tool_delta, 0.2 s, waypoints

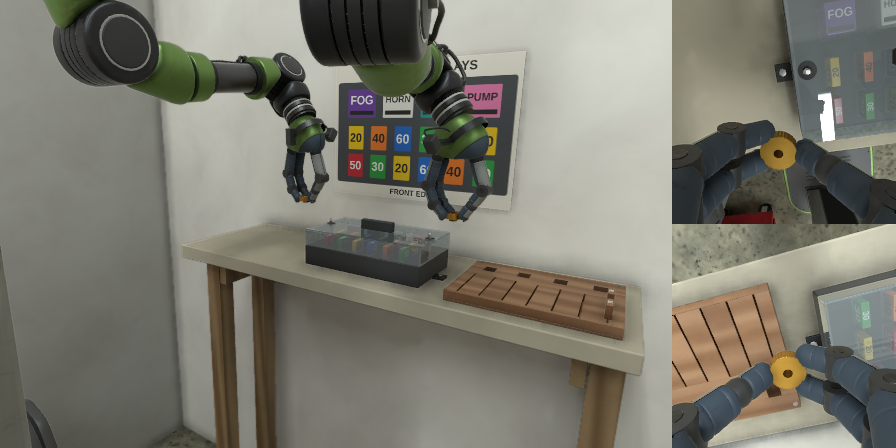R 197 131 703, 3 100 6, -74 -1 67, 14, tips 0 -15 144, 12 17 146, -12 15 146. L -56 133 872, 3 100 7, 67 3 -74, 13, tips 0 14 143, 12 -15 146, -12 -17 146. Base. Camera 1118, 0 22 98, 100 -1 0

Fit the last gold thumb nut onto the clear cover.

R471540501501499500487t500515494i500488496m500485494 L530511502505496525487t500483492i500514494m500516494 B500500500
